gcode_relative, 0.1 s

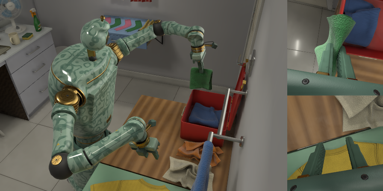R 510 -275 147, 21 25 -95, 98 -7 20, 39. L 617 289 253, 24 -1 -97, -4 -100 0, 9. Base. Camera 752 -948 1026, -29 74 -61, 94 34 -4

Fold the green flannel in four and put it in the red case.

T2 G91 G1 X11.0 Y8.8 Z-5.7 A0.5 B0.0 C0.0 S5.4
